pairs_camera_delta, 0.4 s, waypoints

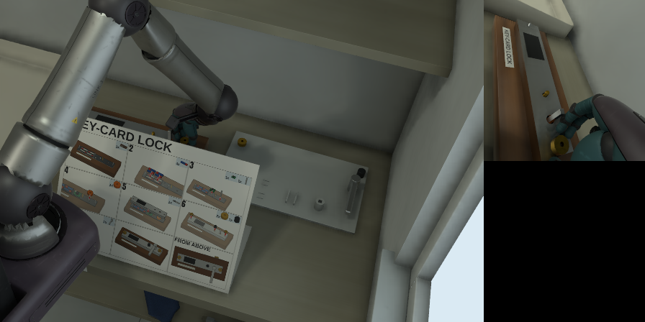R -141 -52 1469, -10 68 73, -55 -65 53, 31, tips 15 24 124, 24 70 125, 7 70 125, -10 40 66, -22 39 59. Base. Camera 1938, 9 -68 -73

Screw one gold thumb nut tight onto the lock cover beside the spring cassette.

position x=+0 y=+0 z=+0 rotation rx=+0.0 ry=+0.1 rz=+0.1 grip=-15 thumb thumb_x=+0 thumb_y=+4 thumb_z=+0 index index_x=+0 index_y=-9 index_z=+0 middle middle_x=+0 middle_y=-10 middle_z=+0 ring ring_x=+0 ring_y=+0 ring_z=-1 little little_x=+1 little_y=+0 little_z=+0 | base forward=+0 left=+0 turn_left=+0.0
